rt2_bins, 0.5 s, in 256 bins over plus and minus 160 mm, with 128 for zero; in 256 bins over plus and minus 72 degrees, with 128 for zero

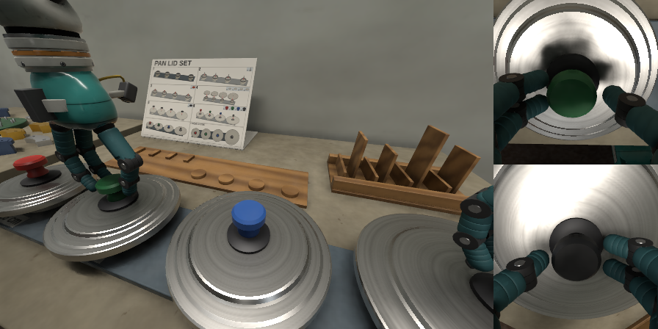R 344 -170 84, 0 -1 -100, 72 69 -1, 45, tips 0 -31 145, 12 31 147, -12 31 147. L 334 290 83, 1 1 -100, -1 -100 -1, 44, tips 0 31 145, 12 -30 146, -12 -30 146. Base. Head 19 29. Camera 193 30 234, 83 29 -48, 33 -94 0

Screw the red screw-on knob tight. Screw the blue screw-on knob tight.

0 129 128 128 128 128 234 163 128 128 128 128 128 128 128 128 128 129 128 128 127 128 234 165 128 128 128 128 128 128 128 128 128 128 128 128 128 128
